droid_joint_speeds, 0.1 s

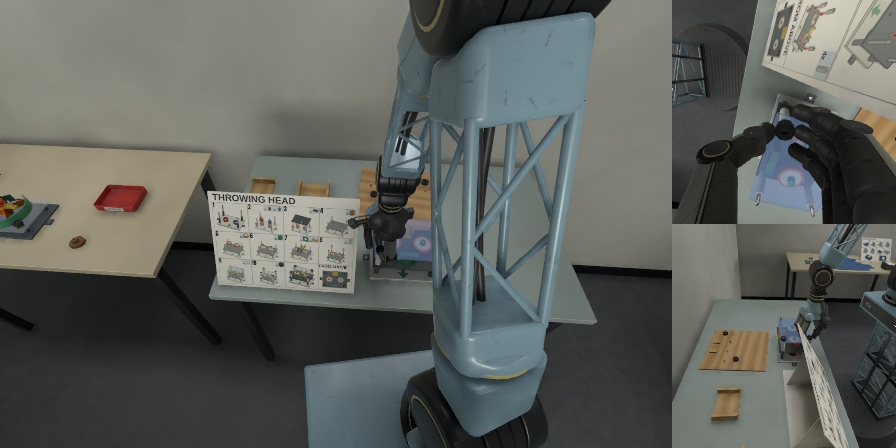R joints -14 22 -15 137 14 23 -17, 494 6 972, 0 0 -100, 100 7 0, 23, tips 0 -23 176, 30 19 177, 0 24 178, -30 18 177. Torso joints 569. Base. Camera 15 195 1713, 61 -8 -79, -12 -99 0

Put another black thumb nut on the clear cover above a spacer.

[-0.19, 0.02, -0.23, 0.00, 0.28, 0.01, 0.78, 0.95, 0.000, 0.011, -0.011, 0.000, 0.000, 0.000, 0.000, -0.013, 0.000, 0.000, -0.015, 0.000, 0.000, 0.000, 0.000, 0.00]
